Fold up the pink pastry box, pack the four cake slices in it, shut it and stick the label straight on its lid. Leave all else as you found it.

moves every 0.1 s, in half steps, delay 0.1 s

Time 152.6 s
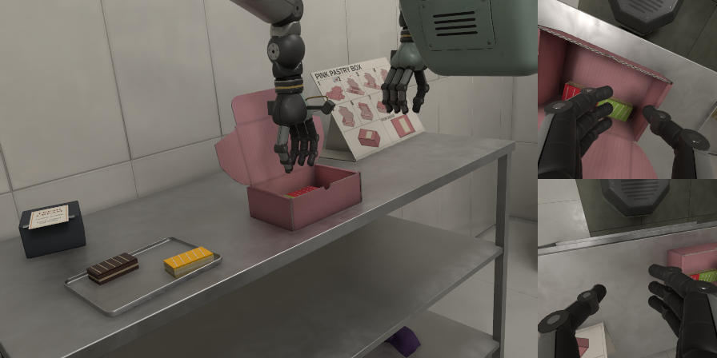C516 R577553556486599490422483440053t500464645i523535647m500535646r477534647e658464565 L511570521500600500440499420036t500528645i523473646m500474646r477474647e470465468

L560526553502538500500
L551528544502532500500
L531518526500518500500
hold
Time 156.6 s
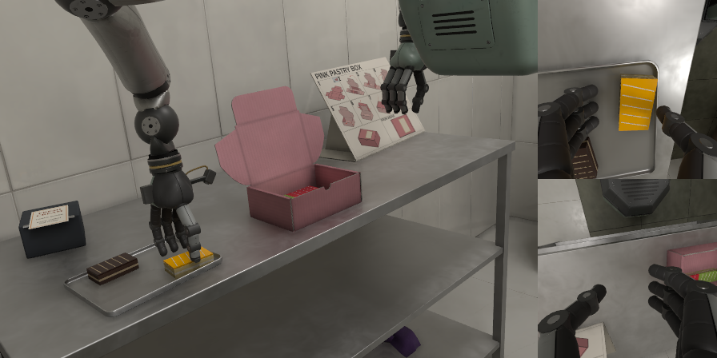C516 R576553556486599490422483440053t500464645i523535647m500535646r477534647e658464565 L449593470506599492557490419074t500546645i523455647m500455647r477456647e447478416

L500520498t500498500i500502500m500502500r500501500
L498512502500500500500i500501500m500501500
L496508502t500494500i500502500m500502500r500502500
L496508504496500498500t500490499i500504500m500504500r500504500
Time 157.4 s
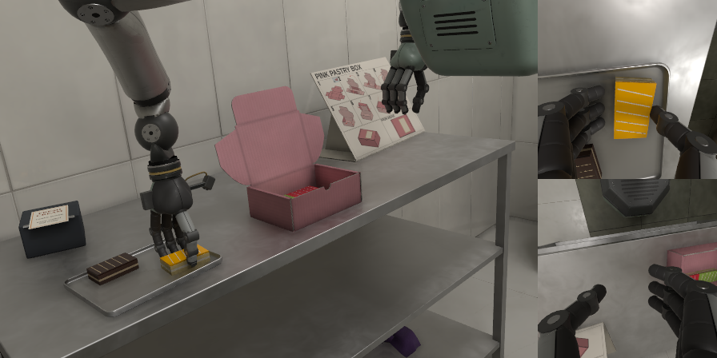C516 R577553556486599490422483440053t500464645i523535647m500535646r477534647e658464565 L448596473507599491557489419051t500534644i523466645m500465646r477466646e448480419

L500504496t500503501i500499501m500500501r500499501
L503500494m500498501
L503496492500502500500m500497501r500496501
L508502487511502507500i500497501m500497501
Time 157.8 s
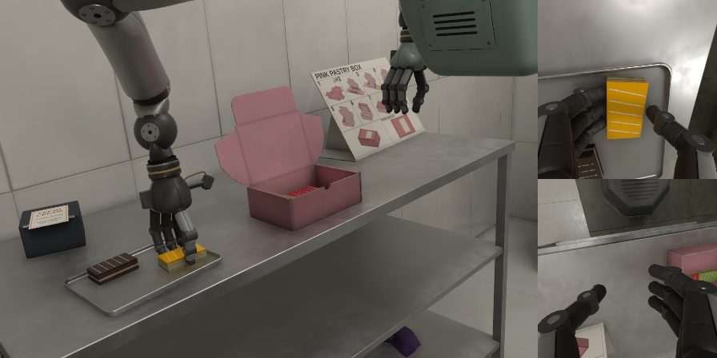C516 R577553556486599490422483440053t500464645i523535647m500535646r477534647e658464565 L448595472507599490557488418052t500535645i523466646m500466646r477466647e448480419

L510510483521500512500i500498501
L510508485515500510500i500499501m500499500
Lm500501500
Li500502500r500501500
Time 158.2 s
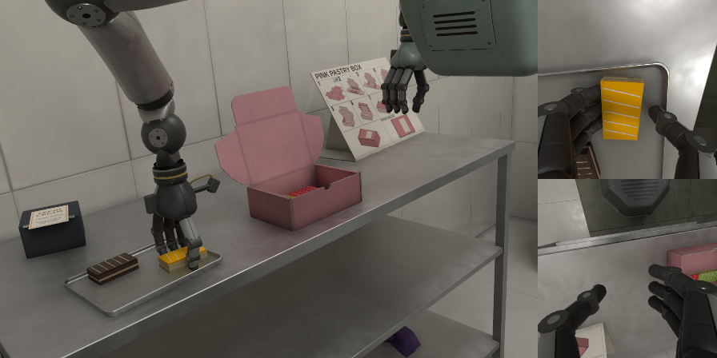C516 R577552556486599490422483440053t500464645i523535647m500535646r477534647e658464565 L449596471499600501557501418055t500536645i523462647m500464647r477464647e447480410

Li500503500
L502502498i500503500m500501500
L500500502498498500500m500501500
L495498506498496500500t500498500m500502500r500502500
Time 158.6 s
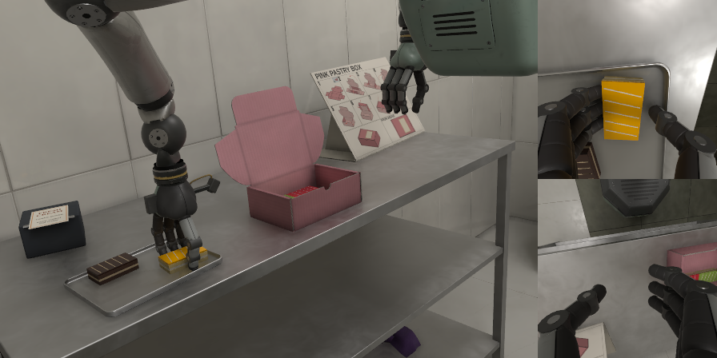C516 R577553556486599490422483440053t500464645i523535647m500535646r477534647e658464565 L449596471500600501558501418054t500536645i523465647m500465647r477465647e447480410

Lt500495500i500504500m500505500r500505500
L500498502i500505500m500505500r500505500
Lt500495500i500505500m500505500r500505500
Lt500495500i500505500m500505500r500505500
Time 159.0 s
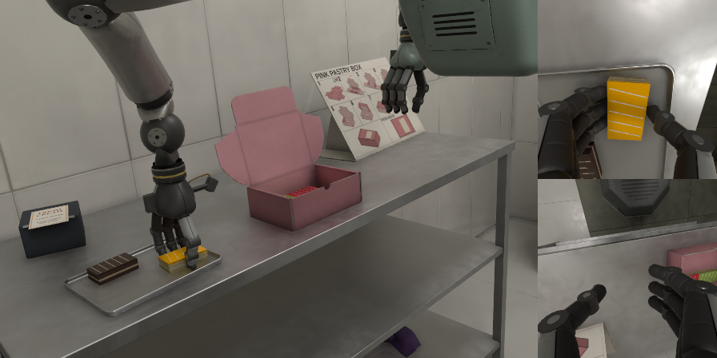C516 R577553556486599490422483440053t500464645i523535647m500535646r477534647e658464565 L448596472500600500559500419046t500532645i523469647m500469647r477469647e447480411

Lt500499500i500501500m500501500r500501500
Lt500497500i500502500m500502500r500502500
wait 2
Lt500497500i500502500m500502500r500502500
hold
Li500502500
Lt500497499i500502499m500502499r500502499
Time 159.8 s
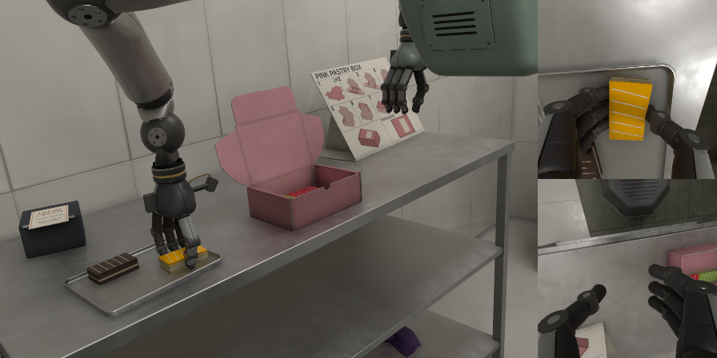C516 R577553556486599490422483440053t500464645i523535647m500535646r477534647e658464565 L448596472500600500559500419038t500528645i523472647m500473647r477473647e447480411

L500496498m500502500
L500490498i500502500r500502500
L502480498t500499500i500501500r500501500
L502468498
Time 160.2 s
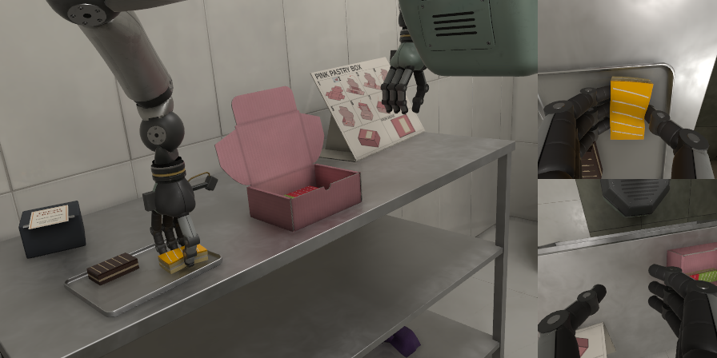C516 R576553556486599490422483440053t500464645i523535647m500535646r477534647e658464565 L448594472500600500559500419035t500527645i523474647m500474647r477474647e447480410

L502458498
L502452498e499474494
L502454500
L500470500
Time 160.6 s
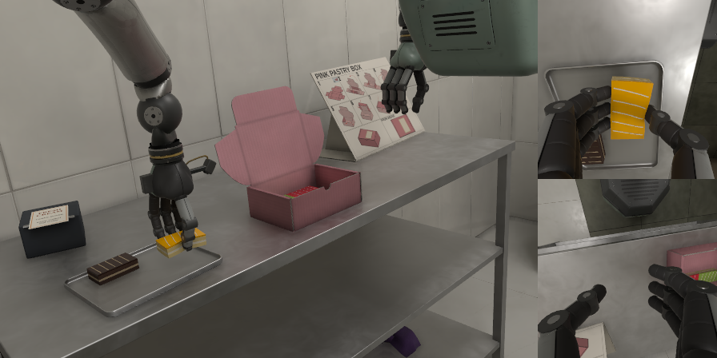C516 R577553556486599490422483440053t500464645i523535647m500535646r477534647e658464565 L448585472499600500559500419036t500527645i523474646m500474647r477474646e447475408

hold
hold
hold
hold
L521482514500512500500
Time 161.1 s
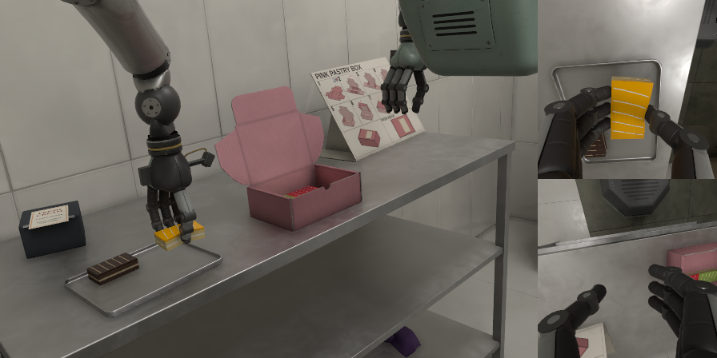C516 R576553556487599490422483440053t500464645i523535647m500535646r477534647e658464565 L448584472500600500559500419036t500527645i523474646m500474647r477474646e447474408

L543466531500526500500
L555460544500536500500
L563466549500540500500e504480557
L568470554500540500500e507478567
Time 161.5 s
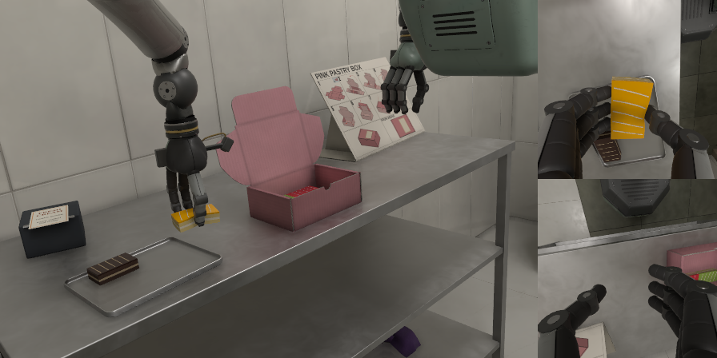C516 R577553556486599490422483440053t500464645i523535647m500535646r477534647e658464565 L459576481500600500537500407036t500527645i523474646m500474647r477474646e447471416

L570472554500542500500
L570476554500542500500
L570478554500540498500
L570482554500540498500e523486579
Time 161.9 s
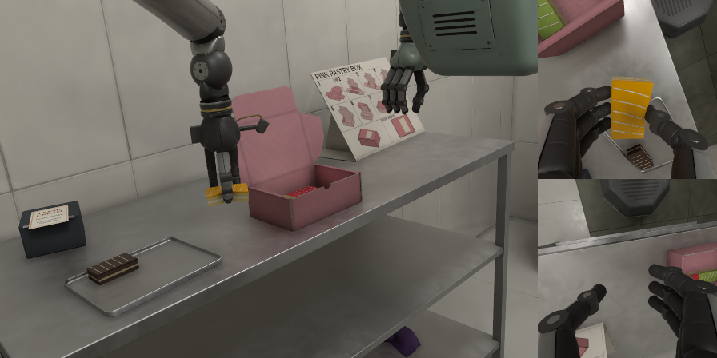C516 R577553556487599490422483440053t500464645i523535647m500535646r477534647e658464565 L475571493500600500506500400036t500527645i523474646m500474647r477474646e450468431

L570484554500540500500
L570486556500540500500
L572490556500540500500
L570494554500540500500
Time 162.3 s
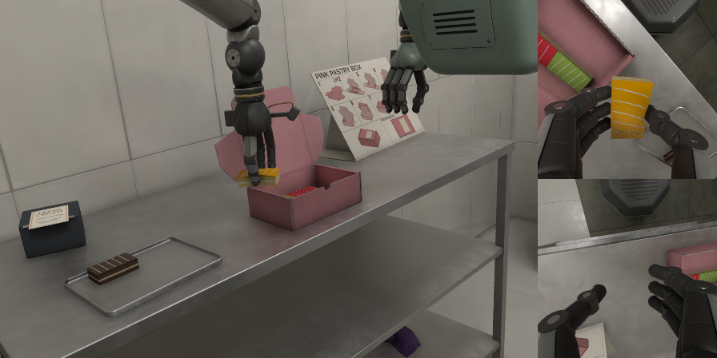C516 R577553556486599490422483440053t500464645i523535647m500535646r477534647e658464565 L490569506500600500475500403036t500527645i523474646m500474647r477474646e457465448

L572496554502540500500e548494578
L570500556502540500500
L568504554500540500500
L570512554500542498500
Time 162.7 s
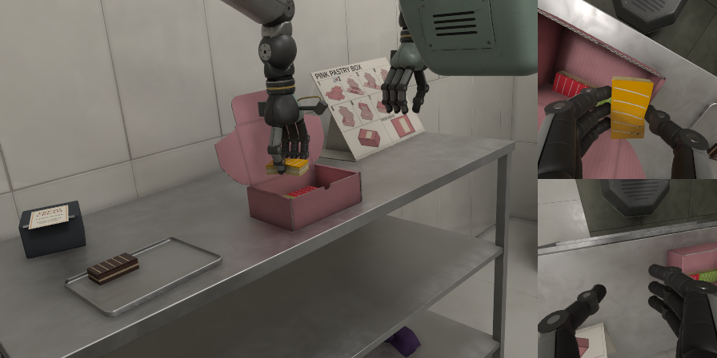C516 R577553556486599490422483440053t500464645i523535647m500535646r477534647e658464565 L506569519499600500447500415036t500527645i523474646m500474647r477474646e467465465

L569516552500540498500
L563522547502538500500e560510559
L554526540502532500500e557510551
L530516521502518500500
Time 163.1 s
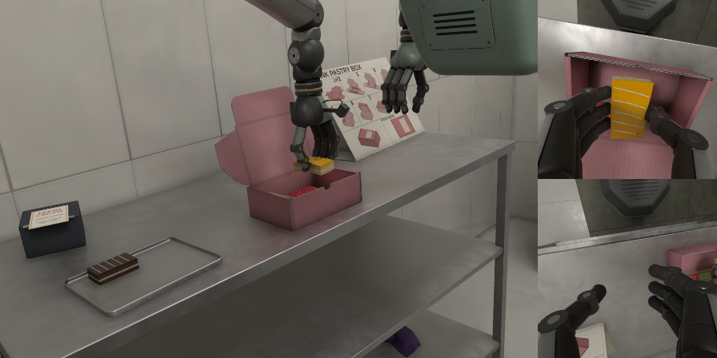C516 R577553556486599490422483440053t500464645i523535647m500535646r477534647e658464565 L520574530500600500425500434036t500527645i523474646m500474647r477474646e480467478

hold
L498498496
L498498496500500500500
hold
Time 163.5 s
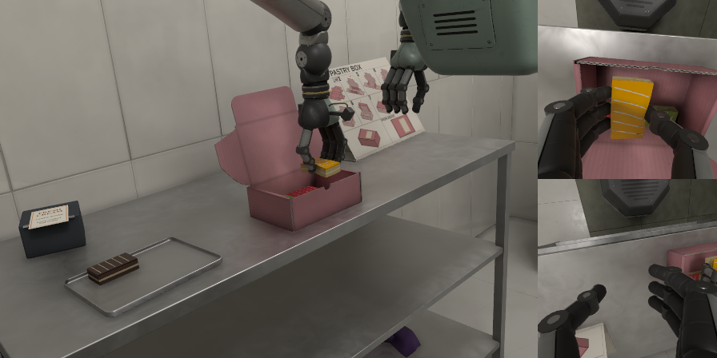C516 R577553556486599490422483440053t500464645i523535647m500535646r477534647e658464565 L521575531500600500423500436036t500527645i523474646m500474647r477474646e481467479

hold
hold
hold
L496498496
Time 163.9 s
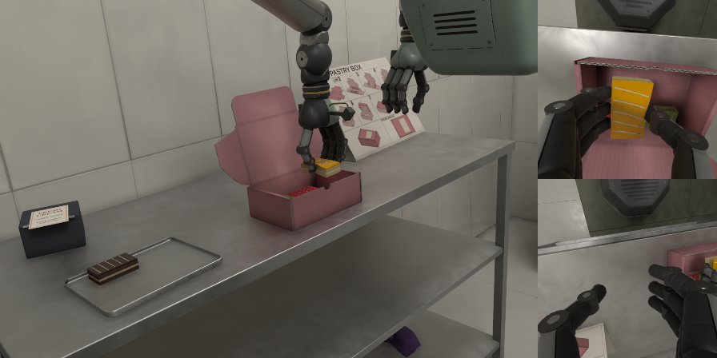C516 R577553556486599490422483440053t500464645i523535647m500535646r477534647e658464565 L522575531500600500423500436036t500527645i523474646m500474647r477474646e481468479

hold
hold
hold
L500528496
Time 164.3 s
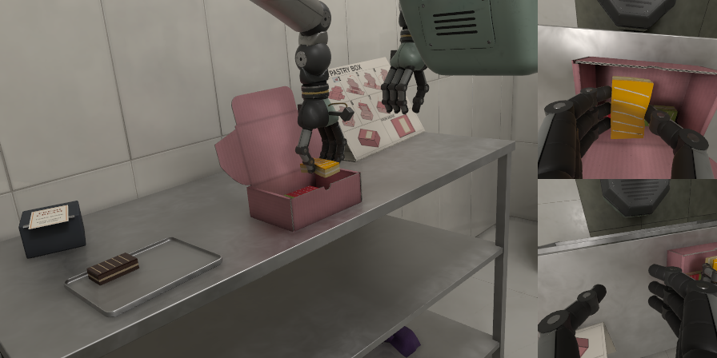C516 R577553556486599490422483440053t500464645i523535647m500535646r477534647e658464565 L521575531500600500423500436036t500527645i523474646m500474647r477474646e481467479

L500556496
L500568496500502498500
L500564496
L502550496
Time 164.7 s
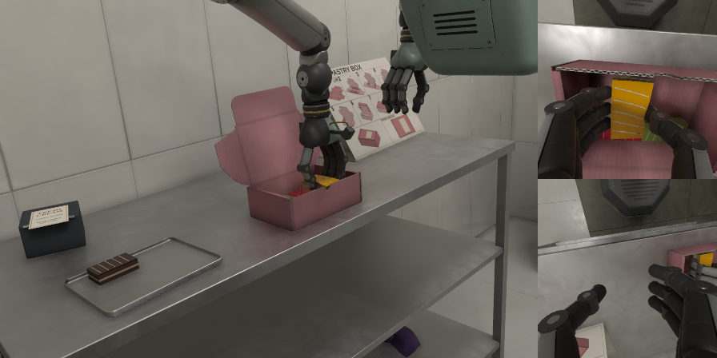C516 R577553556486599490422483440053t500464645i523535647m500535646r477534647e658464565 L521588530501600500423500437036t500527645i523474646m500474647r477474646e483477480

L500534496
L500526496
L500522498
L500514498t500502500i500498500m500498500r500498500
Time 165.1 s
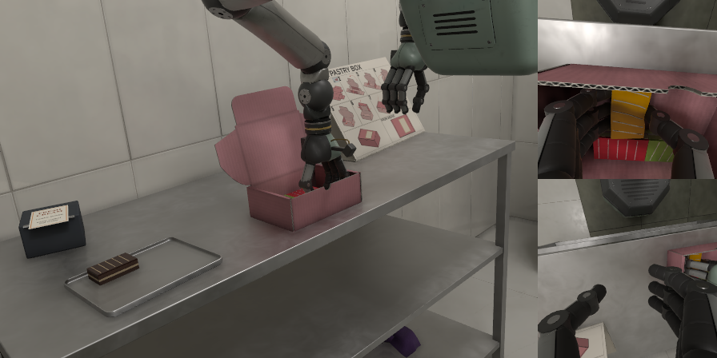C516 R577553556486599490422483440053t500464645i523535647m500535646r477534647e658464565 L522595530500600500423500436036t500527645i523474646m500474647r477474646e484482481

Lt500505500i500495500m500495500r500495500
Lt500508500i500493500m500492500r500492500
Lt500507500i500494500
hold
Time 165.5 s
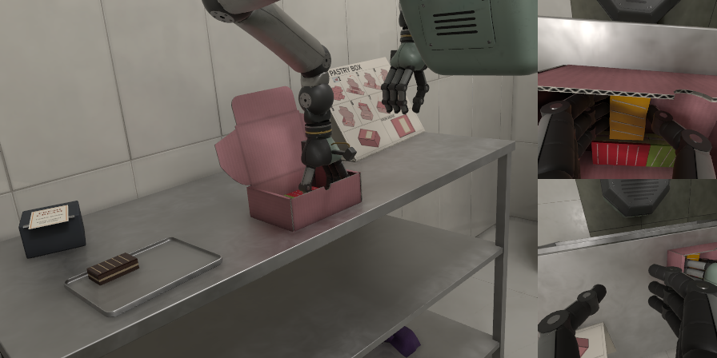C516 R577553556486599490422483440053t500464645i523535647m500535646r477534647e658464565 L522596530500600500423500437048t500533645i523468646m500468647r477468646e484482481

hold
hold
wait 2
L498480498e502484504
L498458498t500501500i500499500m500499500r500499500
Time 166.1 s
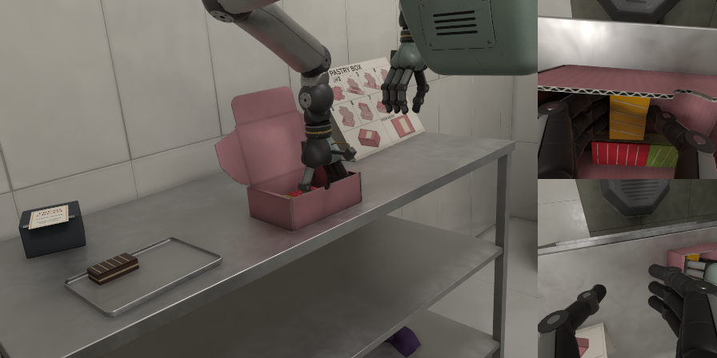C516 R577553556486599490422483440053t500464645i523535647m500535646r477534647e658464565 L522595530500600500423500436051t500535645i523466646m500466647r477466646e484481481

L500432496
L498414496t500502500i500498500
L491410491500504500500t500505500i500495500m500495500r500495500
L478420483498510500500t500508500i500492500m500492500r500492500e480440480
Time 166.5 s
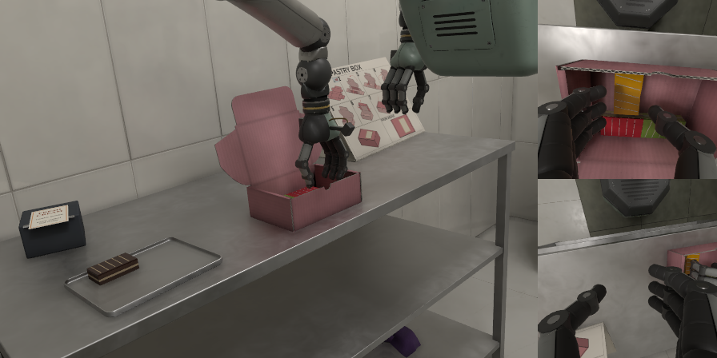C516 R577553556486599490422483440053t500464645i523535647m500535646r477534647e658464565 L521578530500600501422501437054t500537645i523465646m500465647r477465646e480470478

L453446469498520502500t500510500i500490500m500490500r500490500
L433476454498528502500
L421494447498534502500
L416500444498536502500
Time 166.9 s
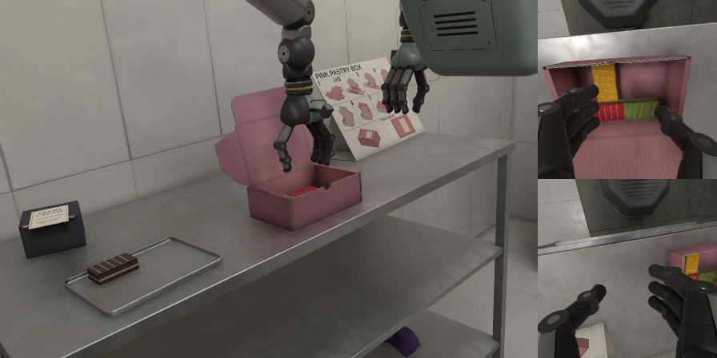C516 R577553556486599490422483440053t500464645i523535647m500535646r477534647e658464565 L507571521499600499411499454072t500545645i523456646m500456647r477456646e471462468

L416502444498534502500e454484443
L416502442500534502500e462478443
L416502442500536502500e463482439
L416504442500536502500e463496437
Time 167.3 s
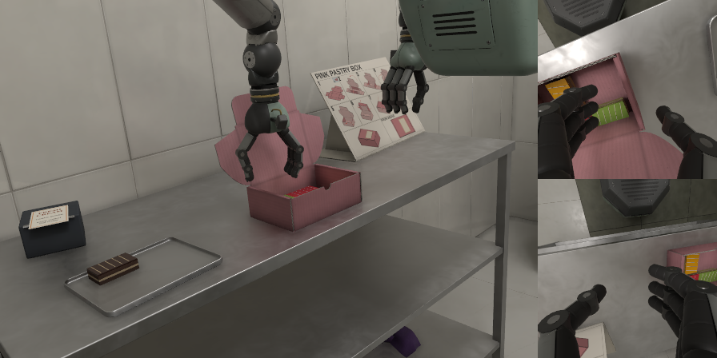C516 R577553556486599490422483440053t500464645i523535647m500535646r477534647e658464565 L488571510497600500402497480073t500546645i523455646m500455647r477455646e462458455

L416504444500534502500e460508429
L416504444500534502500e464514430
L416504442500536502500e465520422
L416504442500536504500e470522424
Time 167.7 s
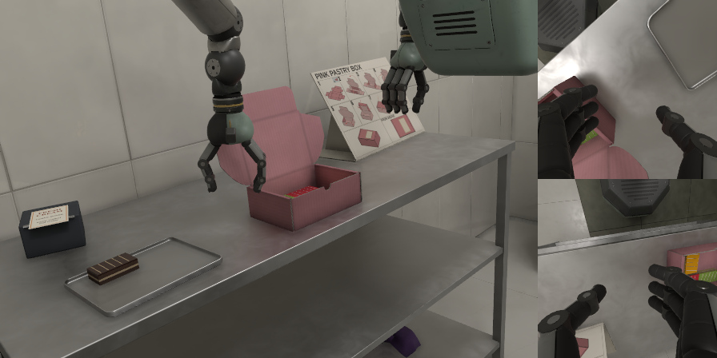C516 R577553556486599490422483440053t500464645i523535647m500535646r477534647e658464565 L469573498495600501400495506073t500546645i523455646m500455647r477455646e453460438

L418506444500536504500e473530420
L416506444500536502500e477538419
L416508444502536502500
L416508444502536502500e490522428
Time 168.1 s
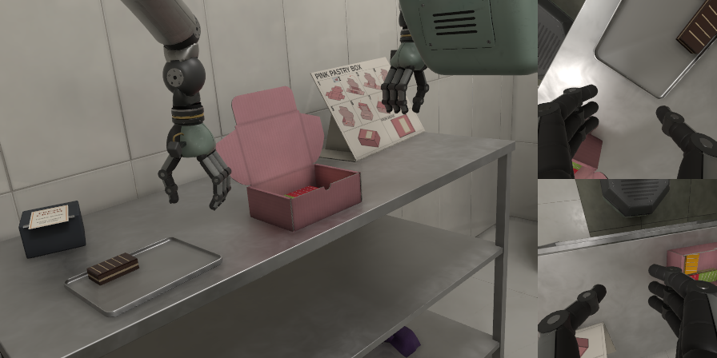C516 R577553556486599490422483440053t500464645i523535647m500535646r477534647e658464565 L451574486494600502406493533073t500546645i523455646m500455647r477455646e448466419

L416506444502536502500e495520437
L418508444502534502500e498512443
L421508449502534504500e500516450
L427508454502532504500e501522458
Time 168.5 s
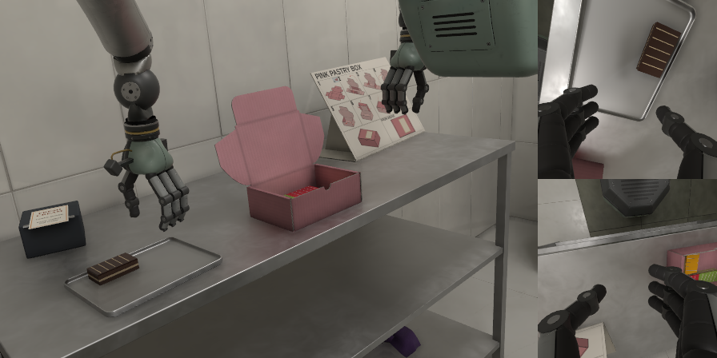C516 R576553556486599490422483440053t500464645i523535647m500535646r477534647e658464565 L432576474493600505418491556073t500546645i523455646m500455647r477455646e447470405

L429510454502530502500e502514466
L436510459502528502500
L461504473500518502500
hold
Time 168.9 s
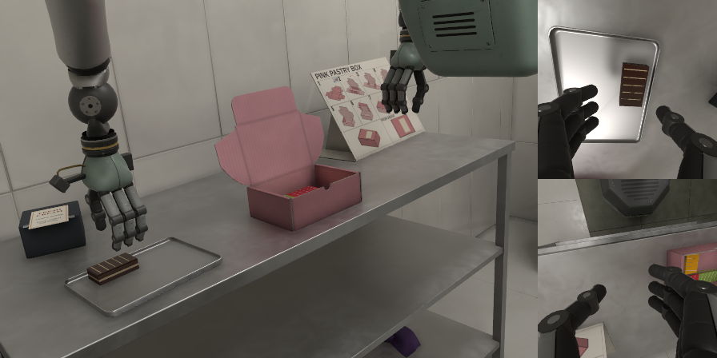C516 R576553556487599490422483440053t500464645i523535647m500535646r477534647e658464565 L419578466493599507430490571073t500546645i523455646m500455647r477455646e448472399

hold
hold
hold
hold
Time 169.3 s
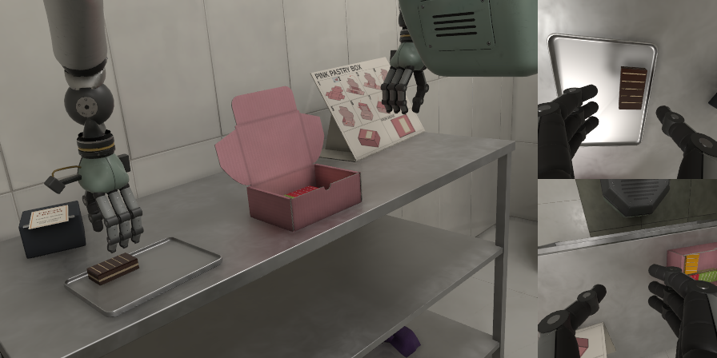C516 R576553556487599490422483440053t500464645i523535647m500535646r477534647e658464565 L419578466493599507430490571073t500546645i523455646m500455647r477455646e448472399

L502498500
L504498500
hold
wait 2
L498524498
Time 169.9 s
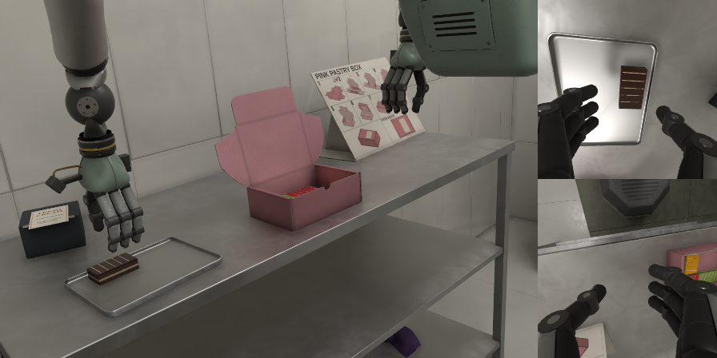C516 R576553556486599490422483440053t500464645i523535647m500535646r477534647e658464565 L419578466493599507430490571073t500546645i523455646m500455647r477455646e448472399

L494550497500502500500
L492554497500504500500
L494548497
L498538496
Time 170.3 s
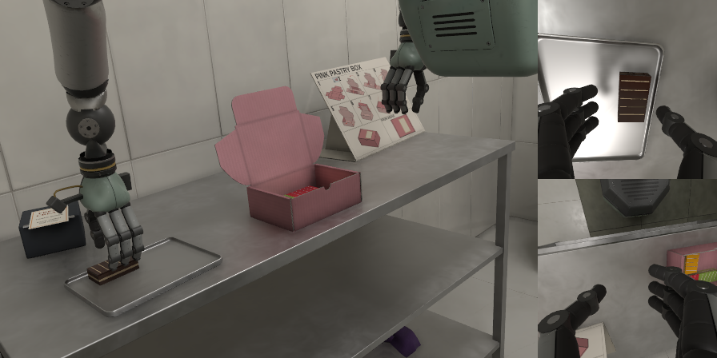C516 R576553556487599490422483440053t500464645i523535647m500535646r477534647e658464565 L417590466493600507431490572073t500546645i523455646m500455647r477455646e447476403

L502526496
L502520498
L502520498t500498500i500502500m500501500r500502500
L504512496502500500500i500501500r500501500
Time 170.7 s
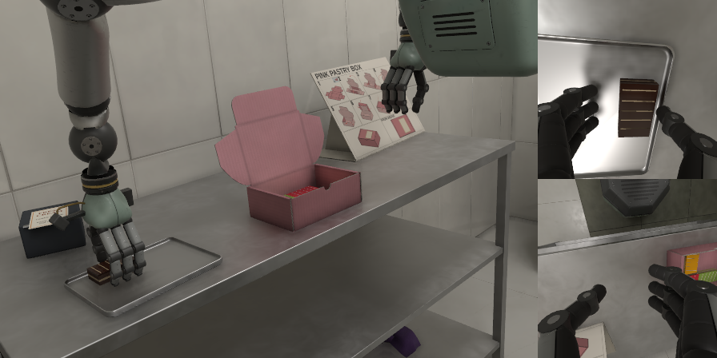C516 R577553556486599490422483440053t500464645i523535647m500535646r477534647e658464565 L417595466493600507431490572073t500546645i523455646m500455647r477455646e447479405

L507504495502500502500t500495500i500503500m500502500r500503500
L507504493504500502500t500491499i500505500m500504500r500505500
L509504491504500502500m500504500
L509504491t500489499i500506500m500506500r500506500
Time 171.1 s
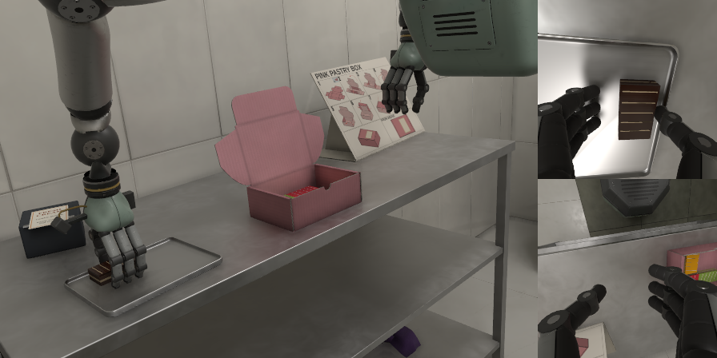C516 R577553556486599490422483440053t500464645i523535647m500535646r477534647e658464565 L418595465492599508431489572062t500540644i523460646m500460646r477460646e448479402

L507504493502500502500t500489499i500507500m500507500r500507500
Lt500490499i500507500m500507500r500507500
L502502498t500491499i500507500m500507500r500507500
L500498498t500505501i500500501m500500501r500500501
